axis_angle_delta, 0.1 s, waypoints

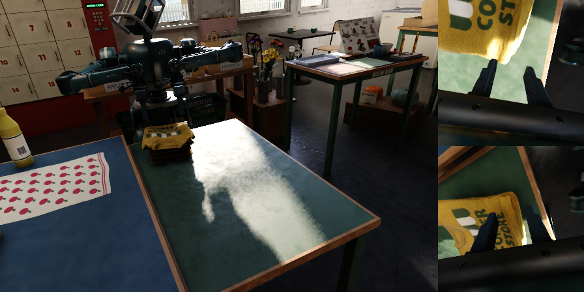R 393 -72 137, 21 0 -98, -98 3 -21, 41. L 403 96 136, 22 -1 -98, -98 2 -22, 41. Base. Camera 1688 -13 618, -86 19 -47, 25 97 -7

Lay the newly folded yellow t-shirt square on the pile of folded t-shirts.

right position: -0.5 0.1 1.0; rotation: 0.06 -1.00 0.00 2.4; gripper: 4.6
left position: -0.5 0.1 1.0; rotation: -0.05 -1.00 0.00 1.6; gripper: 4.6
base: 0.0 0.0 0.0
